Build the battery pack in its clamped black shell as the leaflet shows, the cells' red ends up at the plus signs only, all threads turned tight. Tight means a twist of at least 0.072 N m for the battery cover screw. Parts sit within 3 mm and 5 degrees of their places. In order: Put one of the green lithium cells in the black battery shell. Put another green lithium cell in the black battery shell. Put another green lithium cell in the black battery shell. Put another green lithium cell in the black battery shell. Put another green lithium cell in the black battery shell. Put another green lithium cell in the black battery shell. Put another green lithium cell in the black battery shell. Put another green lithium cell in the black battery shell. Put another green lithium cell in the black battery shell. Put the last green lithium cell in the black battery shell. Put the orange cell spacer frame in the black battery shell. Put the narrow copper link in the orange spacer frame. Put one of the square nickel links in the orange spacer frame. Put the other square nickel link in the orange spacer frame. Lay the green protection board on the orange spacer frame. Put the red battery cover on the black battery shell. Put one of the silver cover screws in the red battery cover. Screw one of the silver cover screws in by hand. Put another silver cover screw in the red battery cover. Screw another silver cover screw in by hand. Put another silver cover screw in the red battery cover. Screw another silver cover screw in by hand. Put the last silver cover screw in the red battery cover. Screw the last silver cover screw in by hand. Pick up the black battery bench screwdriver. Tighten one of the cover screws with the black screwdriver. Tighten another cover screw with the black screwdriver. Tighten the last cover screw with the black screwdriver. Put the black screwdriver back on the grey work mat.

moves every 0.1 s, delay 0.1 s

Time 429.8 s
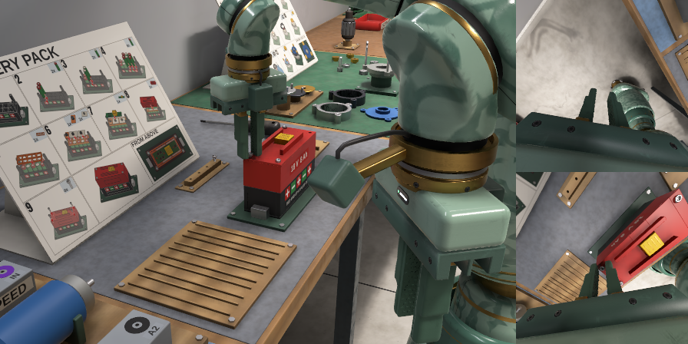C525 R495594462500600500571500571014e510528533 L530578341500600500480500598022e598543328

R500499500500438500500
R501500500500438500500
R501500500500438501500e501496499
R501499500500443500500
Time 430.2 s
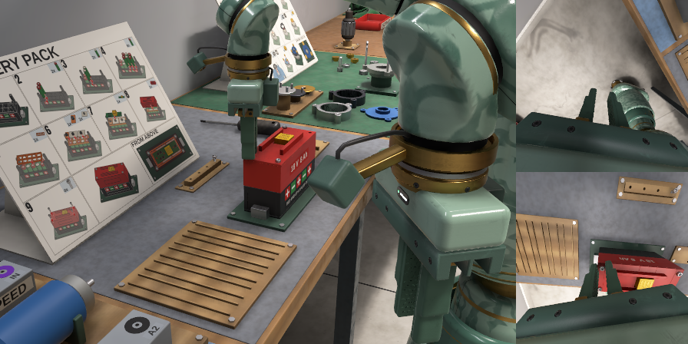C525 R495594462500600500489500599014e510526533 L530578341500600500480500598022e598543328

R501499500500463500500
hold
R500500501
hold
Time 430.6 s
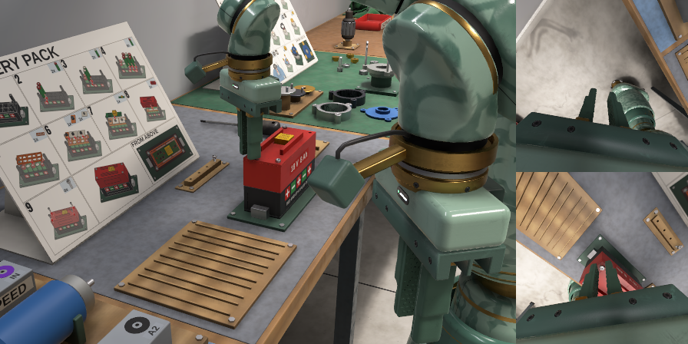C525 R496593462500600500447500585014e511525533 L530578341500600500480500598022e598543328

R500500500500500500500
hold
R501499500500500500486
hold
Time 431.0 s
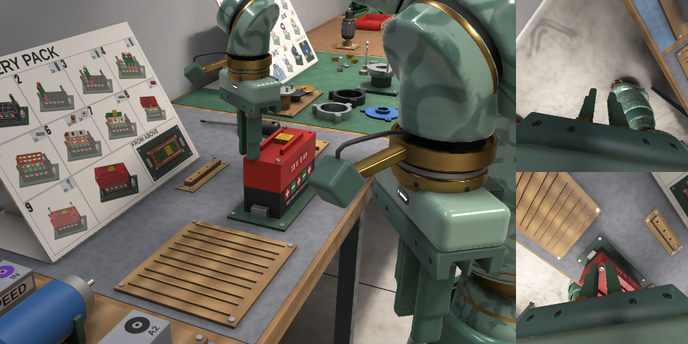C525 R495594462500600500447500585014e511525532 L530578341500600500480500598022e598543328

hold
hold
R500499501500513500500
R500499501500537500500
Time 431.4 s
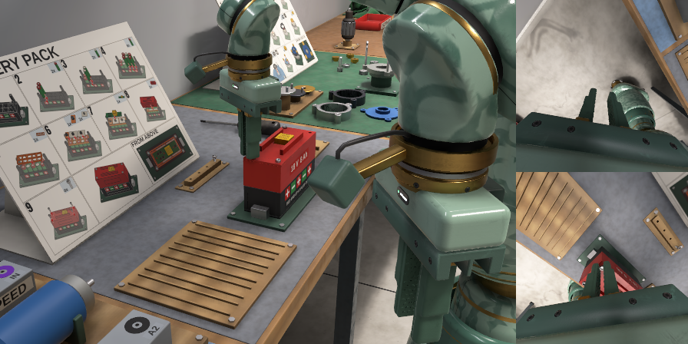C525 R496594462500600500448500585008e511525532 L530578341500600500480500598022e598543328

R500499501500555500500
R500499500500561500500
R500499500500562500500
R500499500500562500500e498509502
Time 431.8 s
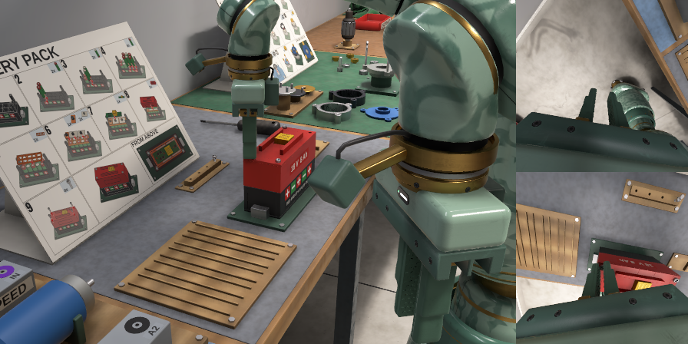C525 R495594462500600500524500597008e510527533 L530578341500600500480500598022e598543328

R500499500500562500500
R500499500500562500500
R500499500500562500500
R500499500500562500500
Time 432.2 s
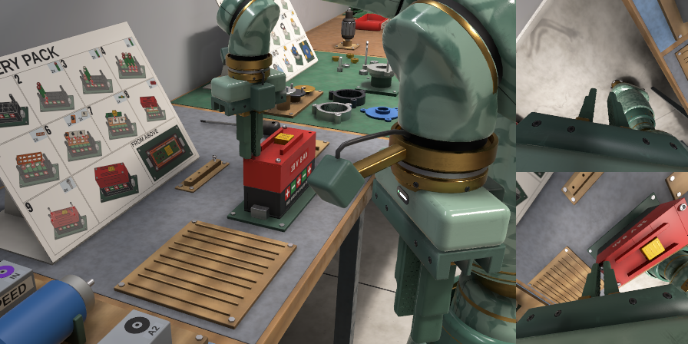C525 R496594463500600500586500552008e509530533 L530578342500600500480500598022e598543328

R500499500500561500500
R500499500500562500500
R500499500500562501500e498513502
R500499500500562501500
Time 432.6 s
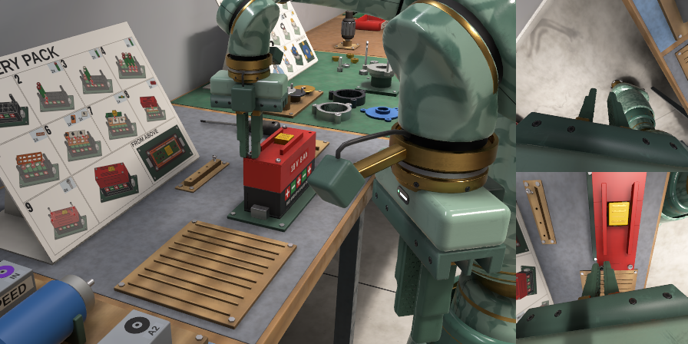C525 R496594463501600500594499466008e509533534 L530578342500600500480500598022e598543328

R500499500500562500500
R500499500500562500500
R500499500500561500500
R500499500500561500500
